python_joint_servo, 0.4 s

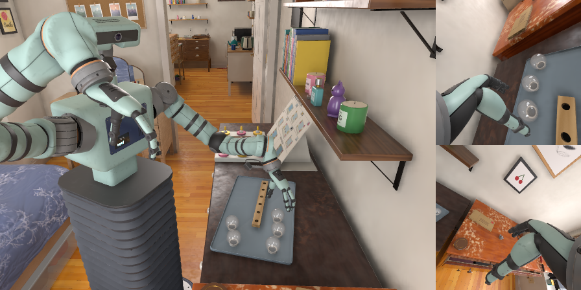R joints 98 89 -48 100 132 -116 75, 453 -331 493, 0 0 -100, 100 0 0, 81, tips 13 -10 103, 18 89 104, 3 90 105. L joints 42 25 -19 86 60 -90 32, 586 159 92, 0 0 -100, -91 40 0, 80, tips 12 7 104, 18 -85 105, 3 -86 105. Torso joints 300. Base. Camera 810 -661 713, -44 79 -43, 88 48 -2
right.servo_j([1.703, 1.554, -0.846, 1.749, 2.300, -2.021, 1.313])
right.gripper.move(0.081)
right.move_thumb(0.013, -0.010, 0.103)
right.move_index(0.018, 0.089, 0.104)
right.move_middle(0.003, 0.090, 0.105)
left.servo_j([0.739, 0.433, -0.323, 1.496, 1.053, -1.574, 0.556])
left.gripper.move(0.080)
left.move_thumb(0.012, 0.007, 0.104)
left.move_index(0.018, -0.085, 0.105)
left.move_middle(0.003, -0.086, 0.105)
torso.move(0.300)
base.move(0.000, 0.000, 0.000)

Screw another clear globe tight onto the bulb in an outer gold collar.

left.servo_j([0.698, 0.411, -0.351, 1.419, 0.977, -1.433, 0.472])
left.gripper.move(0.067)
left.move_thumb(0.013, -0.001, 0.105)
left.move_index(0.018, -0.080, 0.106)
left.move_middle(0.004, -0.078, 0.105)
